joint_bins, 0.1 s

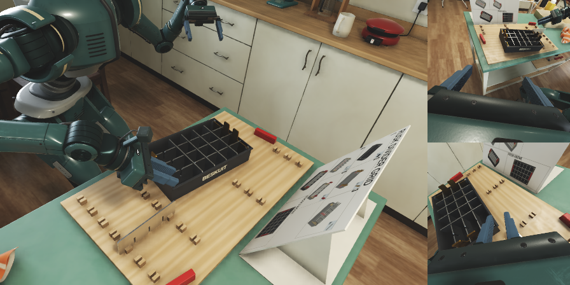R joints 110 95 -116 116 -81 33 -15, 472 -360 128, 69 41 -60, 51 -86 -1, 24. L joints 17 45 25 130 -84 97 -15, 377 256 228, 46 -69 -56, -83 -55 0, 110. Torso joints 295. Base. Camera 625 -815 633, -11 77 -63, 96 24 12

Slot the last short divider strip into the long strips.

130 126 126 113 160 142 87 56 127 128 128 128 128 128 127 255 129 128 128 128
